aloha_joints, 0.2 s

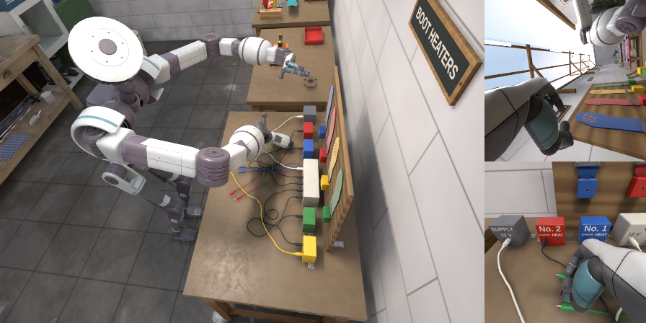R joints 116 15 -117 94 -138 47 -47, 759 178 1, 0 52 -86, 96 -24 -15, 0, tips 24 47 131, 27 76 134, 8 55 87. L joints 100 61 -75 83 16 49 15, 869 268 384, 81 -59 -6, 45 68 -57, 11, tips 24 -36 133, 26 -80 136, 9 -54 93. Torso joints 445. Base. Camera 802 -835 1127, -17 60 -78, 98 14 -11
[1.751, 1.060, -1.317, 1.443, 0.272, 0.854, 0.255, 0.09, 0.024, -0.036, 0.133, 0.026, -0.080, 0.136, 0.009, -0.054, 0.093, 2.023, 0.261, -2.050, 1.645, -2.410, 0.827, -0.812, 0.00, 0.024, 0.047, 0.131, 0.027, 0.076, 0.134, 0.008, 0.055, 0.087, 0.445, 0.000, 0.000, 0.000]

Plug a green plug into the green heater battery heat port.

[1.751, 1.060, -1.316, 1.443, 0.272, 0.854, 0.255, 0.09, 0.024, -0.036, 0.133, 0.026, -0.080, 0.136, 0.009, -0.055, 0.093, 2.022, 0.261, -2.051, 1.645, -2.407, 0.825, -0.813, 0.00, 0.025, 0.050, 0.130, 0.028, 0.072, 0.133, 0.008, 0.054, 0.086, 0.445, 0.000, 0.000, 0.000]
